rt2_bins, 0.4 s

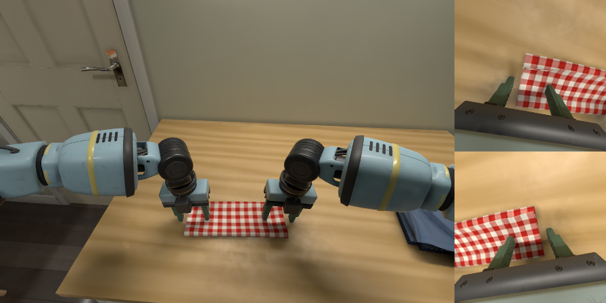R 532 -107 798, 0 10 -99, 6 -99 -10, 63. L 516 124 796, 0 -9 -100, 7 -99 9, 62. Base. Head 5 40. Camera 209 7 1292, 76 6 -65, 8 -100 0

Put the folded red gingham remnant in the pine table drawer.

0 128 129 125 130 128 128 110 128 128 127 127 128 128 112 128 128 128 128 128
